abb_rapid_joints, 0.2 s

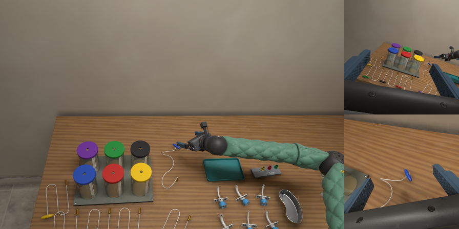R joints 40 81 -44 110 -141 57 62, 782 -647 159, 73 -28 -62, -37 -93 0, 110. L joints 32 42 -6 138 -115 56 14, 651 189 422, 69 -72 -7, -72 -69 4, 110. Torso joints 627. Camera 537 169 1215, 27 -63 -73, -86 -50 11
T_ROB_R: MoveAbsJ [39.5,81.1,-43.7,110.2,-141.4,57.1,61.7], vmax, fine, tool0;
T_ROB_R: g_MoveTo 109.7;
T_ROB_L: MoveAbsJ [32.2,42.4,-6.5,137.9,-115.4,56.2,13.9], vmax, fine, tool0;
T_ROB_L: g_MoveTo 110.0;
Set_torso [627.2];

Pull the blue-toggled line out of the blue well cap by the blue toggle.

Stop;
